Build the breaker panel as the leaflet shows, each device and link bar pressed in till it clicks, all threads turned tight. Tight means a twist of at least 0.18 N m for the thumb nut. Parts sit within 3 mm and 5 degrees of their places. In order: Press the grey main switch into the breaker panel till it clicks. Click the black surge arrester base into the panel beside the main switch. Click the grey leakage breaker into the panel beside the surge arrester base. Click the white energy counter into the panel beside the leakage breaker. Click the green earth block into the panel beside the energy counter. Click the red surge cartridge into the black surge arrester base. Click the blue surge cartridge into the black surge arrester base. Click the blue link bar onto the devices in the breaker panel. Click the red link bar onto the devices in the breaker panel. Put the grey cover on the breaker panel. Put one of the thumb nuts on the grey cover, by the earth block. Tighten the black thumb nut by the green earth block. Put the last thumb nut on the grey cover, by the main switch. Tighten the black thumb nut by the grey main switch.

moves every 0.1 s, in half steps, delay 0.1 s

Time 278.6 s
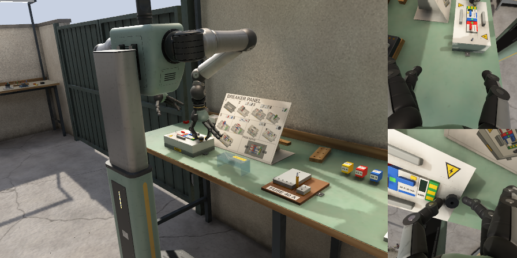C517 R502633634500600500592500461038t500472645i523598633m500527647r477602629e558516617 L456617714546572449425502434123t500571645i523397629m500430647r477398629e368524713

R500498498500400500500m500495500
R500498498500440500500t500505500m500495500
R500498498500482500500t500505500m500495500
R500500496500502500500t500505500m500495500
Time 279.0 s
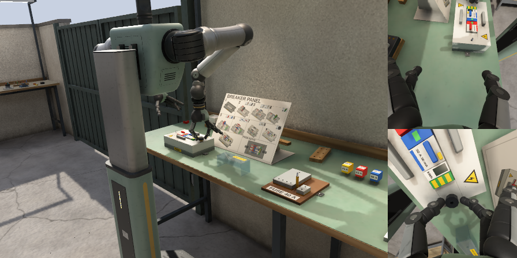C517 R502633635500600500593500536029t500476645i523598633m500522647r477602629e555511620 L456617714546572449425502434123t500571645i523397629m500430647r477398629e368524713

R502500496500514500500t500501500m500495500
R502500496500550500500t500502499m500497499
R502500496502586500500t500507498i500503497m500491497r500498501
R500500498502602500500t500512496i500499500m500485494r500495504
